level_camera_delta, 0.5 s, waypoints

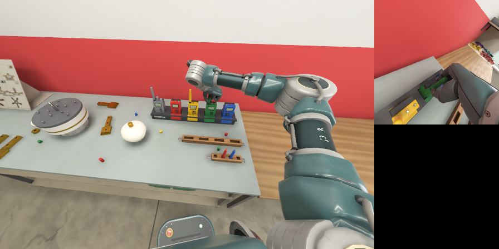R 115 425 524, -6 99 16, 93 -1 38, 1, tips 14 36 124, 16 59 125, 7 45 63, -10 43 56, -22 42 51. Base. Head -9 50. Camera 1378, 0 77 64, 100 0 0

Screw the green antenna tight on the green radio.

R499500499499553500499t503515495i502487495m500500500r500500500l501499500 B500500500
